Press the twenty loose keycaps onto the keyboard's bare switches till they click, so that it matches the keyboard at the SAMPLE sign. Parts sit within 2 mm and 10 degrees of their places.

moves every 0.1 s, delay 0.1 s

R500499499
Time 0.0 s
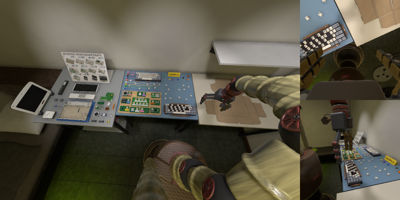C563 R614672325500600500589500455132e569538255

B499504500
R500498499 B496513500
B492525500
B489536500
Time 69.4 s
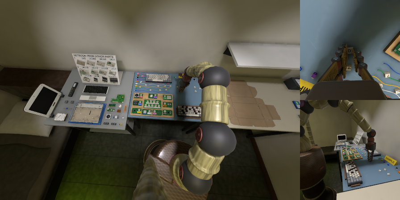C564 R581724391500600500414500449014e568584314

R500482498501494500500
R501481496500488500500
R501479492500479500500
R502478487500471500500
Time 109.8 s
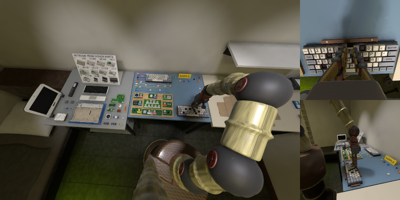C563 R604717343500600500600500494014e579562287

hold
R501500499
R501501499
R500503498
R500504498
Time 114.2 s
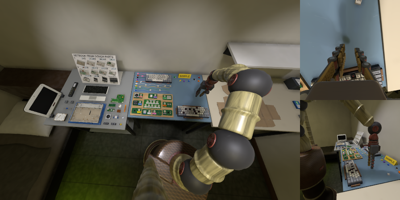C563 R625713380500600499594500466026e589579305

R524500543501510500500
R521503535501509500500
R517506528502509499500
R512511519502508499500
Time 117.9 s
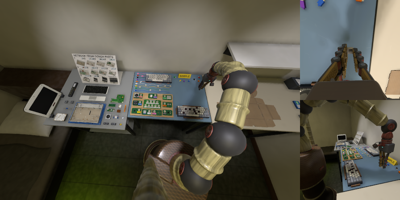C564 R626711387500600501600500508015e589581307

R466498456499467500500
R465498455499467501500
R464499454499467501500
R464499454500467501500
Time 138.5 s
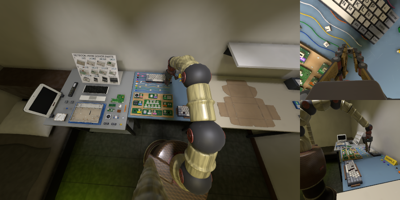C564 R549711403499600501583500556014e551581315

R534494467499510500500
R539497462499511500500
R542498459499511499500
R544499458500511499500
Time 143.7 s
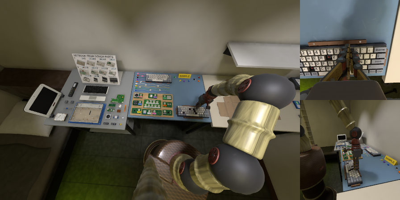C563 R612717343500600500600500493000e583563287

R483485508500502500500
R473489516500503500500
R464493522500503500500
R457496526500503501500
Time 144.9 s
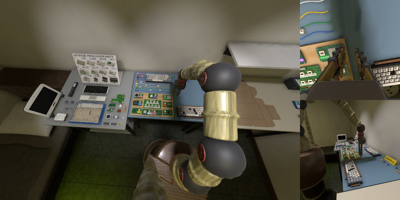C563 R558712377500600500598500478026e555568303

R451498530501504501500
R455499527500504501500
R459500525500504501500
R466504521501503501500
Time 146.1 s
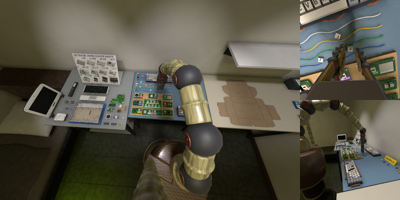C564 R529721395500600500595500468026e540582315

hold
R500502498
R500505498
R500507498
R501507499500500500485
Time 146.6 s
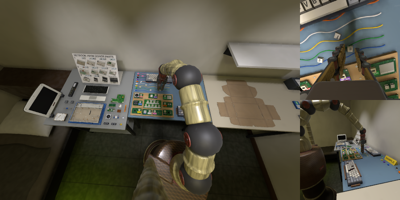C564 R529722395500600500595500468026e540584315

R501505499
R501502499
hold
hold
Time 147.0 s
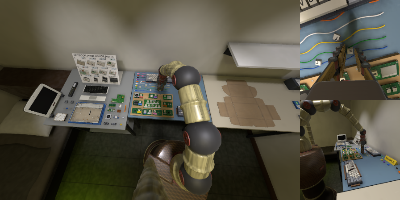C564 R529725395500600500595500468018e540585316

Re499510502
R500498499
R500498498500500500495
hold
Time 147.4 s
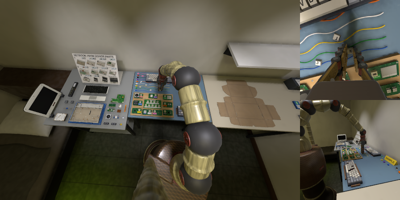C564 R529725395500600500595500468015e540586316

hold
hold
R500492499
R500486499
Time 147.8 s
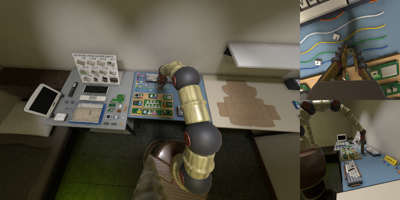C564 R529725395500600500595500468015e540585316

R501482499500497500500
R502482497500493500500
R504479496500489500500
R507477493500486500500
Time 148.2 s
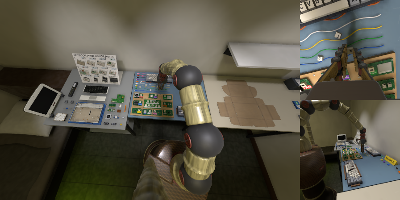C564 R530718395500600500597500475014e541580313

R513479488500483500500
R520485482499481500500
R528491476499479500500
R535495471500478500500
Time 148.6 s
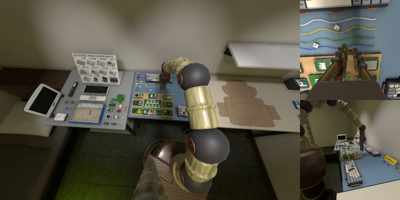C564 R536711389500600500600500501014e546573307

R539497466500478500500
R542497463500477500500
R544498462500476499500
R545499462500476499500
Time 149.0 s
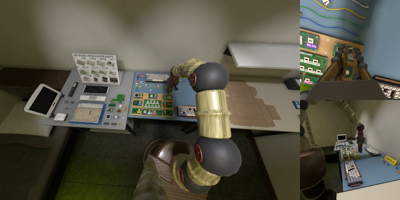C563 R553710375499600500594501535014e554565299

R545499461500476499500
R546499461499475499500
R545499461499475499500
R545498462500476499500
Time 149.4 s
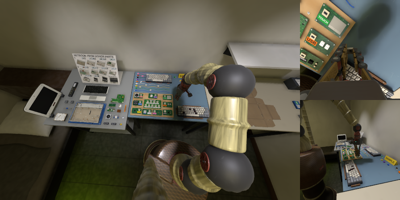C563 R572711359499600500575500566014e564560291

R545498462500477499500
R545498462500477499500
R543499463499477499500
R541500465499478499500
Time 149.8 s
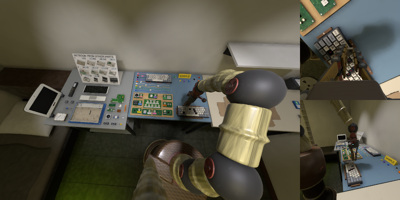C563 R591711343499600501548500588014e573557282

R536502470500480499500
R530504475500481499500
R523507481499483499500
R516510486499485499500
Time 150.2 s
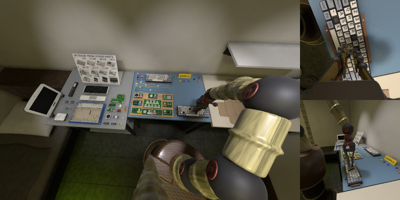C563 R605712332499600501520500598014e579557279

R509510492500490499500
R504507496500494499500
R501502498500497500500
hold
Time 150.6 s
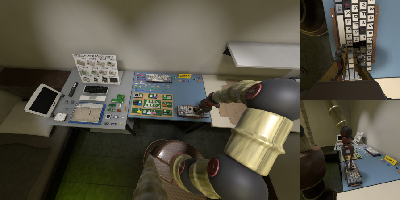C563 R609717329500600500506500600014e581559279

hold
hold
R500501499
R500502500
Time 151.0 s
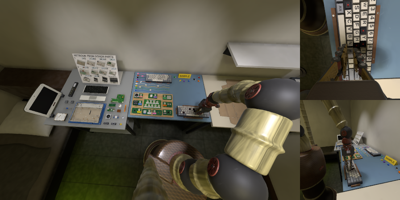C563 R609717329499600500506500600014e582559280

R500504500
R501504499
R500503499
R500500499501499499510
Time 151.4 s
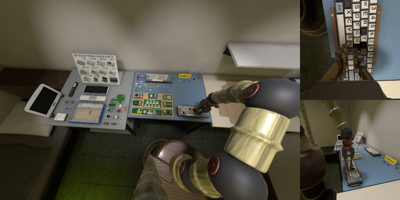C563 R609719329499600500506500600014e582560281

R500499499501499499505
R500499499500500500500
hold
R501499499500500500492
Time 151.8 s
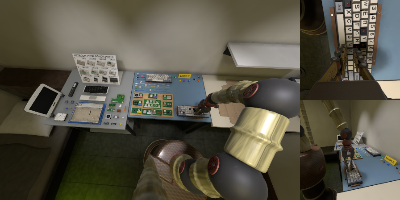C563 R609719329500600500506500600024e582560281

R501498498
R501496498
hold
R500497499
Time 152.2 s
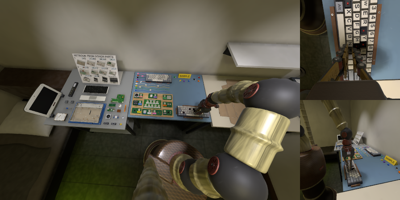C563 R609718329500600500506500600009e582560280

R500498499500500500491
hold
hold
hold
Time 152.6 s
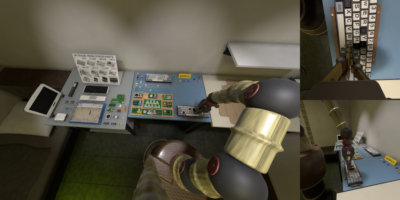C563 R609718329500600500506500600000e582560280

R500500499
R500503499
R500507499
R500508499
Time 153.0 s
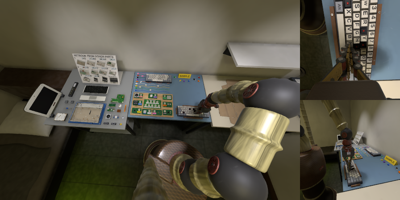C563 R609720329500600500506500600000e582561281

R500509499
R500510498
hold
hold
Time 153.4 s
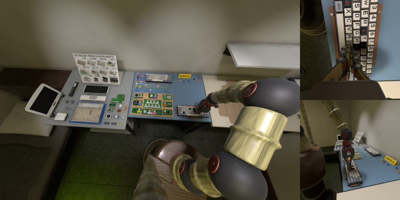C563 R610720330500600500506500600000e584562283

R500502498e500503498
R500494499501500500520e497498495
R498489500501499500500e495495495
R494485502501497500500e494493497
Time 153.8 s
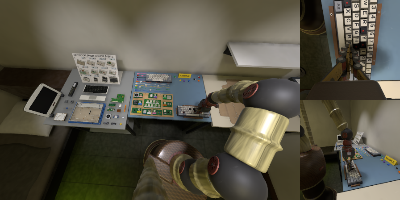C563 R609718329500600500505500600000e581560280

R488484507500495500500e491494500
R482483515500493500500e489496504
R474488524500492500500e487500510
R467493530500491500500e484504516
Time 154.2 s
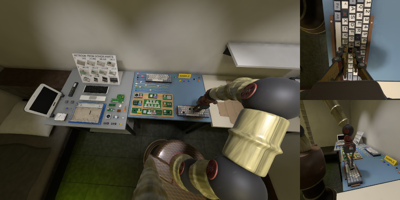C563 R601712336500600500496500600020e576558281

R461497535500490501500e482507521
R457498540500490501500e481509524
R455499540500490501500e479511525
R455498541501489501500e479512525
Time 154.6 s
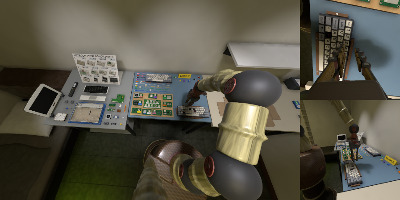C563 R583712352501600499481501598026e567560289

R455498541501489501500e479513525
R455498541501489501500e478515525
R454499542501488501500e478518525
R454498542501488501500e478519526
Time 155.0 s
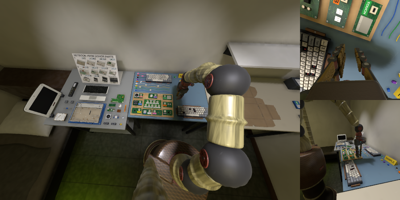C563 R564711371501600499464501593026e558566299

R455498541501489501500e478521525
R456498541501489501500
R456499540501489501500
R457498540501489501500
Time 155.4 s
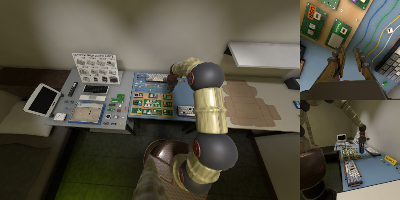C564 R545711389501600499449501586026e548573308

R461499536501489501500
R465500531501490501500
R472504525501491501500
R479508519501491501500
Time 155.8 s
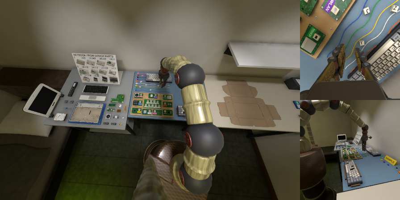C564 R529712403500600499437501578026e541583316

R486513512501492501500
R492514508501493500500
R496513503501495500500
R498509500
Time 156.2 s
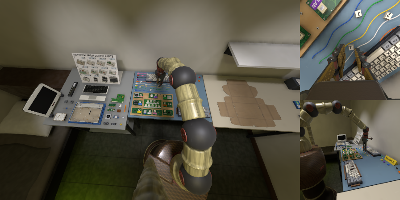C564 R525718407500600499429501570026e538590320

R500504498501499501500
hold
hold
hold
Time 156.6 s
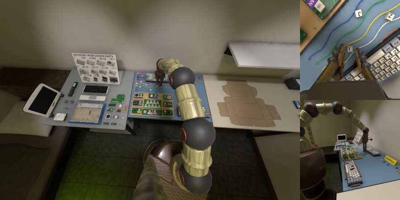C564 R525720407500600500428500570026e538591320

R501501499
R501504499
R500507499
R500507499500500499485
R500505499
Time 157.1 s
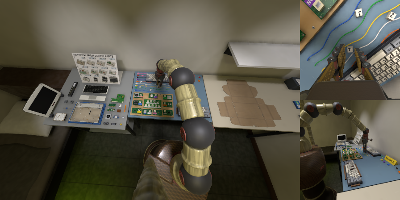C564 R525723407500600500428500570026e538593321

R500501499
hold
hold
hold
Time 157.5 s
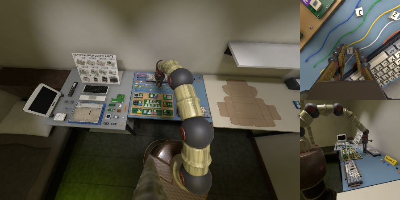C564 R525724407501600500428501570018e538594321

hold
hold
R501498499500500500495
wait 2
R500498498
